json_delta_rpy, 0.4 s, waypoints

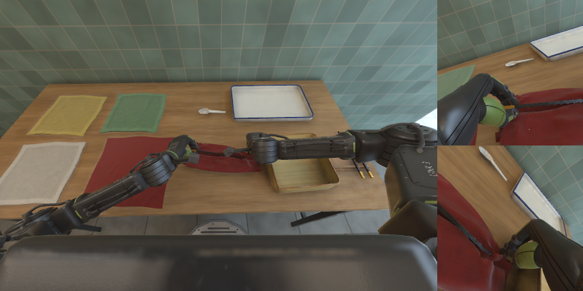R 423 -135 21, 2 -13 -99, 100 1 2, 0, tips 15 46 124, 24 47 125, 6 47 125, -10 43 56, -22 42 51. L 413 92 49, 25 -37 -89, -97 -14 -22, 0, tips 15 -38 124, 23 -54 125, 6 -52 125, -10 -43 56, -22 -42 51. Base. Head 0 57. Camera 92 0 586, 54 0 -84, 0 -100 0

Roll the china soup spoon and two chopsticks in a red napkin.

{"right": {"position": {"x": 0.1, "y": 1.2, "z": 3.2}, "rotation": {"roll": 0.0, "pitch": -0.1, "yaw": 0.0}, "thumb": {"thumb_x": 2.6, "thumb_y": 19.6, "thumb_z": -9.1}, "index": {"index_x": -3.9, "index_y": -9.0, "index_z": -4.0}, "middle": {"middle_x": -1.1, "middle_y": -10.7, "middle_z": -6.6}, "ring": {"ring_x": -0.1, "ring_y": 0.2, "ring_z": -0.2}, "little": {"little_x": 0.3, "little_y": -0.2, "little_z": 0.2}}, "left": {"position": {"x": -0.1, "y": 0.1, "z": -0.1}, "rotation": {"roll": 0.1, "pitch": 0.0, "yaw": 0.0}, "thumb": {"thumb_x": 4.0, "thumb_y": -13.8, "thumb_z": -4.9}, "index": {"index_x": -2.4, "index_y": 11.5, "index_z": -4.9}, "middle": {"middle_x": 0.5, "middle_y": 3.0, "middle_z": -1.5}, "ring": {"ring_x": -0.3, "ring_y": 0.0, "ring_z": 0.5}, "little": {"little_x": 0.7, "little_y": 0.9, "little_z": 0.8}}, "base": {"forward": 0.0, "left": -0.1, "turn_left": 0.0}}
